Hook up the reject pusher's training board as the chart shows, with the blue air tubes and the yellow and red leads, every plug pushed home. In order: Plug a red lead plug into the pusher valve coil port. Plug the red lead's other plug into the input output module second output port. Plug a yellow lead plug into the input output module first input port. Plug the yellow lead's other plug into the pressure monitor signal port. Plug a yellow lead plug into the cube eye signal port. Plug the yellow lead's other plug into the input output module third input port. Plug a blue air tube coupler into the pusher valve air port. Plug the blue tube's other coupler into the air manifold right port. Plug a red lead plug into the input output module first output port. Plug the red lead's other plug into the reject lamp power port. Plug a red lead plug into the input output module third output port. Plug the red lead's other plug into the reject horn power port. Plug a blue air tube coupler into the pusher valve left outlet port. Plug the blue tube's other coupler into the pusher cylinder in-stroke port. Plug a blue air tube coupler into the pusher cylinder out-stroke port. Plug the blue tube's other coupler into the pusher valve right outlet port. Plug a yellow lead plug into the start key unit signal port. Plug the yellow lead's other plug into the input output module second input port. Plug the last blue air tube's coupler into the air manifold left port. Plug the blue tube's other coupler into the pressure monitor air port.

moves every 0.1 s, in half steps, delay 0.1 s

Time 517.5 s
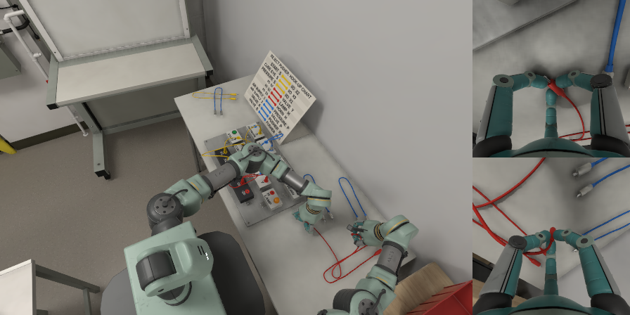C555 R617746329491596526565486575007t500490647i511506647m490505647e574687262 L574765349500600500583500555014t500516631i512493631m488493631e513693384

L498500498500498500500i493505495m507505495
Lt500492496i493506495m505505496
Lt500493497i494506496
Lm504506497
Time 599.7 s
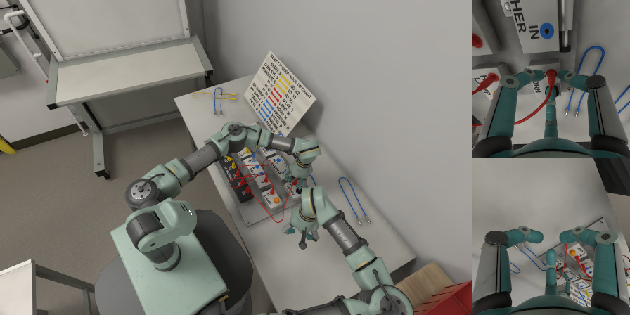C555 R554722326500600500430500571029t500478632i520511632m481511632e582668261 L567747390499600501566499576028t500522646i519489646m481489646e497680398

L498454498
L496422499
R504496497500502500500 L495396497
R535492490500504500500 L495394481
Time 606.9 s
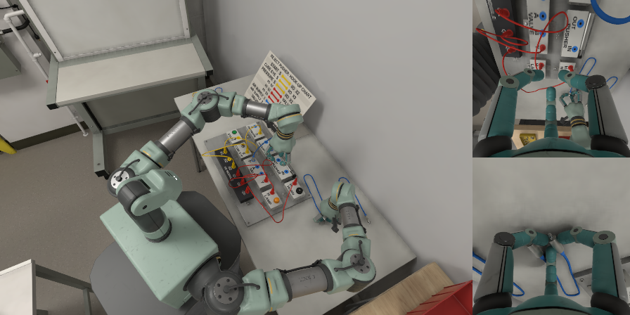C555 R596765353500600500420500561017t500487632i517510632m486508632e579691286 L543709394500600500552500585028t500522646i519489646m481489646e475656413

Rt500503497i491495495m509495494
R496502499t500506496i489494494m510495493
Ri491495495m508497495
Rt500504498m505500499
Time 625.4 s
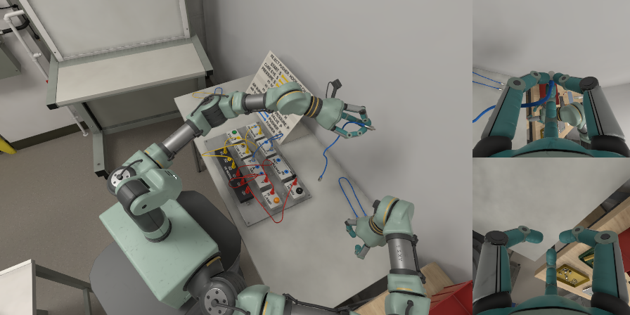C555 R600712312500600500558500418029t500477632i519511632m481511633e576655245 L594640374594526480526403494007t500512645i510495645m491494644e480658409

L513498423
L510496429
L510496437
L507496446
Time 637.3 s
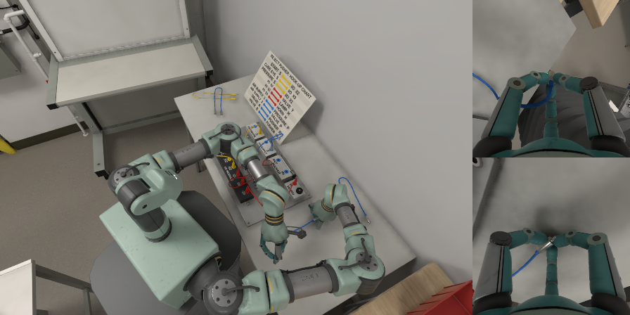C555 R588762351500600500557500418011t500483632i510507631m491507631e581681284 L533731306507583445511445417007t500512645i510494645m491494644e491680397

R474396529 L479442554511512494500
R463390547500508502500 L470432584517518491500
R455394556503512504500 L461434606521524490500
R450408563505518505500 L455442619522528488500
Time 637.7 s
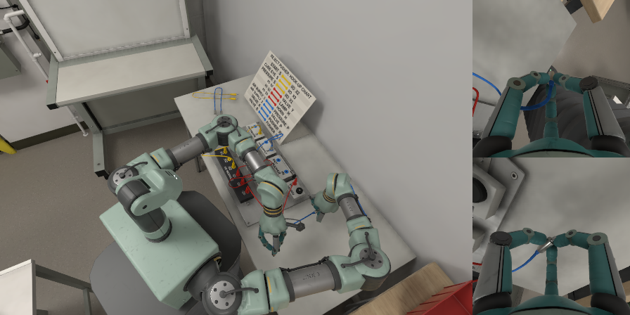C555 R585746355500600501556501417011t500483632i510507631m491506631e580672286 L531723313507586449505449414007t500512645i510494645m491494644e488672402

R448418566505520505500 L454450625524530488500
R448426566505524505500t500508495i499494498m498495499 L455456627525530490500
R446432566507524507500 L453460628525530492500
R447438568508526509500 L453462628525530492500
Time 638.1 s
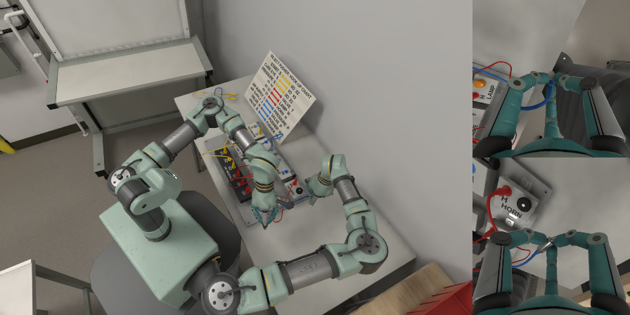C555 R578732366497600503546504411011t500483632i510507631m491506631e578665293 L524715334506591460487461409007t500512645i510494645m491494644e477660413

R447442568508526509500 L453464630523530494500
R447446568508528509500 L453468632523530494500
R447446568508528509500 L453470632524530496500
R445448568508530511500 L453472632524532496500
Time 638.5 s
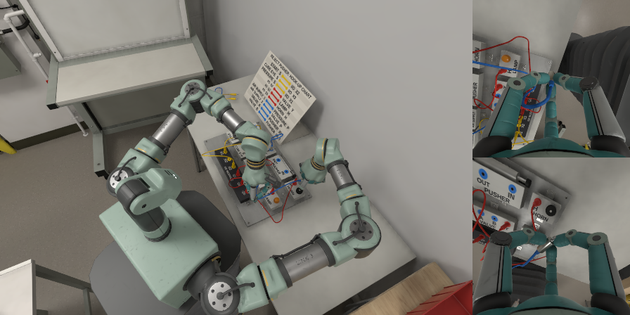C555 R569723377493599508532510406011t500483632i510507631m490506631e575662302 L517709356504596472470474408007t500512645i510494645m491494644e463651421

R445450568506530511500 L453472632524532496500
R445454568506530511500 L451472632522530498500
R447456570506530511500 L452474634522530498500
R447456570506530513500 L452474634520528501500
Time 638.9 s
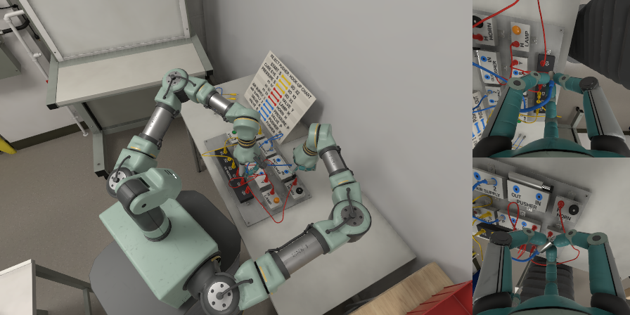C555 R560715389489599513514515402011t500483632i510507631m490506631e571660311 L510705379503599484454487412007t500512645i510494645m491494644e448644426

R447458568506532513500 L454476634520528501500
R448460566506530513500 L455476627518524501500
R452464561506528513500 L458480621516520501500
R458468552504524511500 L463482606513516502500
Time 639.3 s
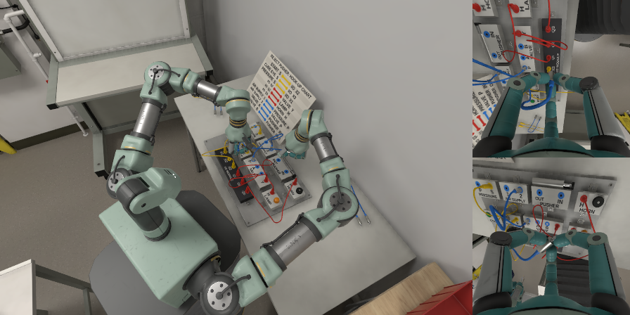C555 R551708401485597519496518402011t500483632i510507631m490506631e565658320 L502701402501600494440496420007t500512645i510494645m491494644e435640429

R465474543504522510500 L470486588
R475480531503516508500 L478488563504506501500
R483486519503512506500 L485492541
R491492508 L492494522
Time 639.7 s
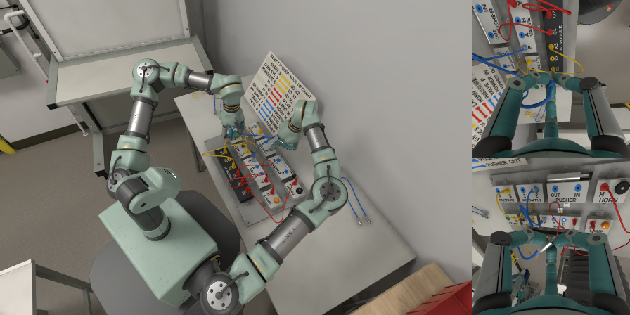C555 R545704410482596523482519404011t500483632i510507631m490506631e560657326 L496699418500600499435499424007t500512645i510494645m491494644e427638430

R494494501
R498496498
hold
L499496496502500500500
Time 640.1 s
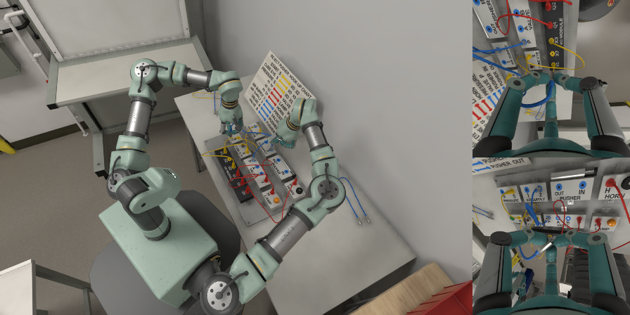C555 R544703411481595524479520404011t500483632i510507631m490506631e559657327 L495699422500600499434500425007t500512645i510494645m491494644e425638430

hold
hold
hold
hold
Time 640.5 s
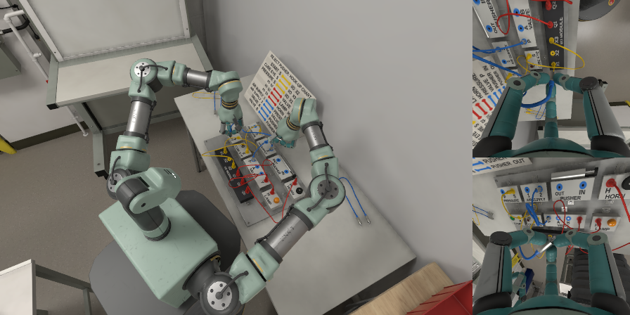C555 R544703411481595524479520404011t500483632i510507631m490506631e559657327 L495699422500600500434500425007t500512645i510494645m491494644e425638430

R501498494 L503498493
R503498491 L505498493
hold
hold
hold
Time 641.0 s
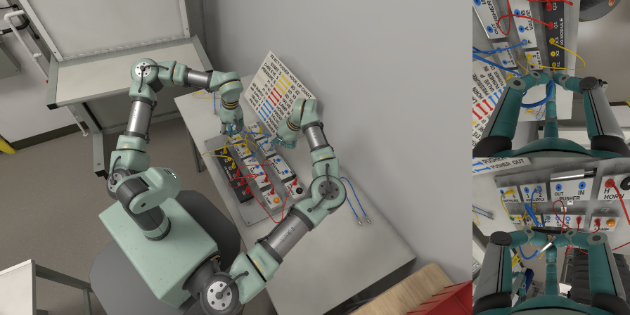C555 R544703411481595524479520404011t500483632i510507631m490506631e560657327 L496699421500600500434500425007t500512645i510494645m491494644e426638430

hold
B500500499
R499498496 B501503491
B502509475
B503515457
B504520444
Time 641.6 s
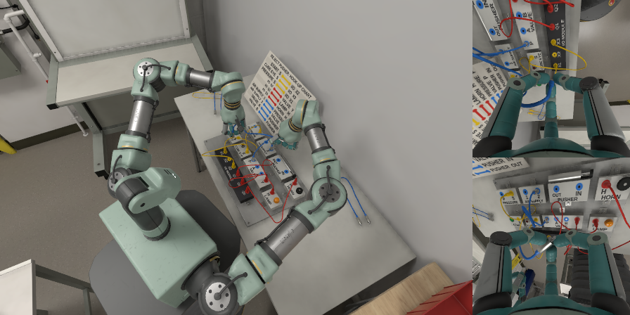C555 R547703409482595524476520405011t500483632i510507631m490506631e560658325 L499699420500600500432500427007t500512645i510494645m491494644e429638432

B505524435
B505525431
B505524433
B504521441
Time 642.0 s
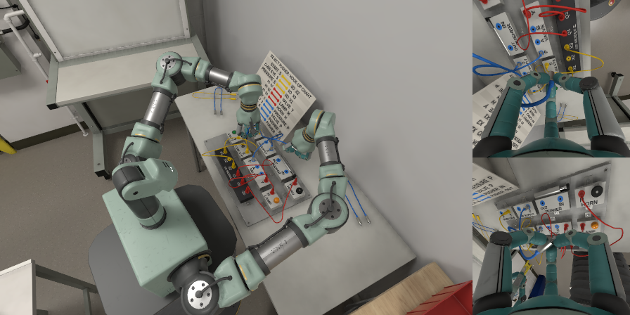C555 R560703398486595527460520411011t500483632i510507631m490506631e557658312 L514699418500600500420500440007t500512645i510494645m491494644e447638441

B503517453
B502511469
Li470517475m528517477 B501504486
hold
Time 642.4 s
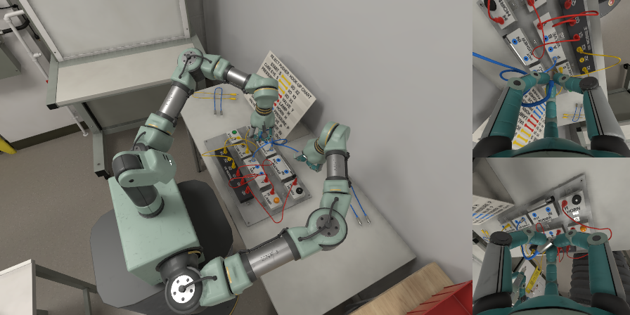C555 R568703387490595529448520417011t500483632i510507631m490506631e554658302 L526699413500600500413500451007t500512645i510494645m491494644e463638445

hold
hold
hold
L498500500
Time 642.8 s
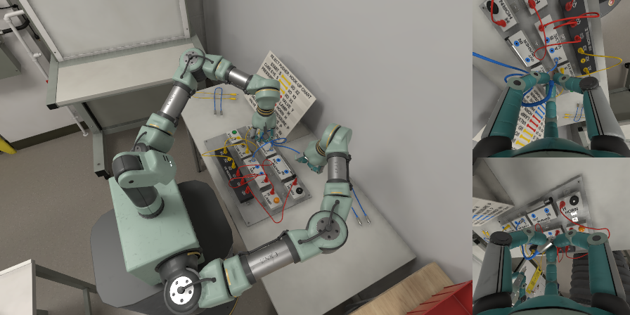C555 R568703386490595529447520417011t500483632i510507631m490506631e554658302 L527699412500600500412500452007t500512645i510495645m491494644e464638445

L498510498
L497526496
R497496496 L497556496
R498496498 L498586498
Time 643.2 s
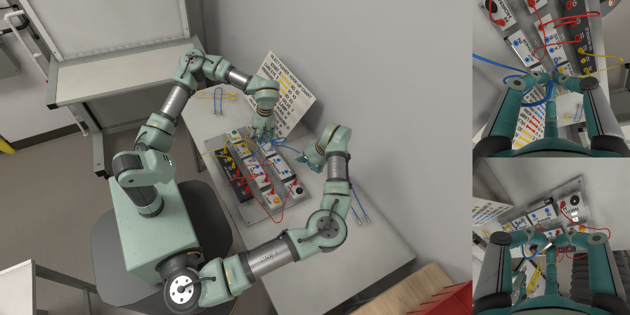C555 R568703386490595529447520417011t500483632i510507631m490506631e554658302 L526701413500600500412500452007t500512645i510495645m491494644e464639446

R496496503 L496616501
L496634503
R496498503 L496632503
R496498501500498500500 L496618501500498500500
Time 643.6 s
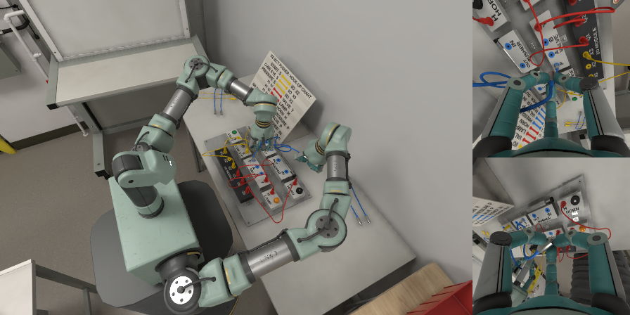C555 R568703387490595529447520417011t500483632i510507631m490506631e553657303 L526718413500600500412500452007t500512645i510495645m491494644e466649448

L496592499
R498496498 L495568497
L497540496
L500520498
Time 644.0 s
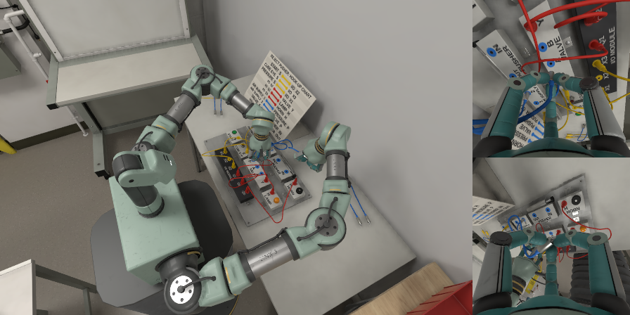C555 R568703387490595529448520417011t500483632i510507631m490506631e553657303 L526735414500600500413500451007t500512645i510495645m491494644e468659450

L500506498
hold
hold
hold
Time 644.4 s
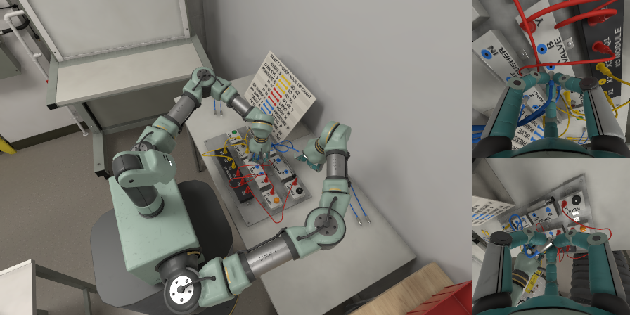C555 R568703388490595529448520417011t500483632i510507631m490506631e553657304 L526738414500600500413500451007t500512645i510495645m491494644e469661450

hold
L504502513
L511508527
L513516528498500502500
